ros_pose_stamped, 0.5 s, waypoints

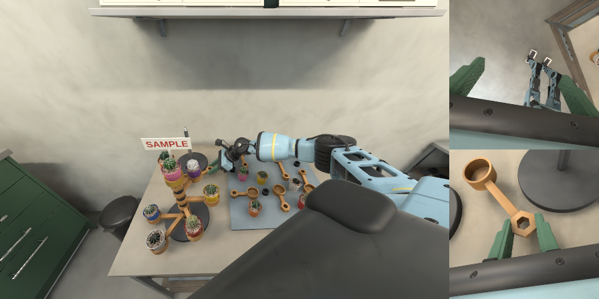R 607 -250 48, 39 63 -68, 85 -52 0, 31. L 334 396 420, 0 0 -100, 26 -97 0, 110. Base. Head -32 40. Camera 151 -45 589, 65 -41 -64, -53 -85 0
right_pose: {position: {x: 0.6069, y: -0.2503, z: 0.0484}, orientation: {x: -0.800, y: -0.447, z: -0.351, w: 0.196}}
right_gripper: {position: 0.0312}
left_pose: {position: {x: 0.3345, y: 0.3957, z: 0.4203}, orientation: {x: 0.991, y: 0.131, z: 0.001, w: 0.001}}
left_gripper: {position: 0.1100}
base: {forward: 0.0000, left: 0.0000, turn_left: 0.000}
head: {pan: -0.559, tilt: 0.698}

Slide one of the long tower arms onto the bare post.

right_pose: {position: {x: 0.6622, y: -0.2375, z: 0.2335}, orientation: {x: -0.874, y: -0.276, z: -0.382, w: 0.120}}
right_gripper: {position: 0.0187}
left_pose: {position: {x: 0.3342, y: 0.3960, z: 0.4203}, orientation: {x: 0.991, y: 0.131, z: 0.001, w: 0.001}}
base: {forward: -0.0001, left: 0.0000, turn_left: 0.000}
